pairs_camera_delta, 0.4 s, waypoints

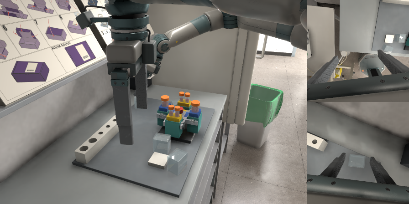R -74 -59 1192, -43 78 46, 14 -45 88, 80. L -37 34 498, 3 89 45, 16 -45 88, 128. Base. Camera 1484, -2 -89 -45

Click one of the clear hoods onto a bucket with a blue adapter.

R: position x=+1 y=+27 z=+13 rotation rx=+0.1 ry=+0.1 rz=+0.0 | L: position x=+0 y=+0 z=+0 rotation rx=+0.0 ry=+0.0 rz=+0.1 | base forward=+0 left=+0 turn_left=+0.0
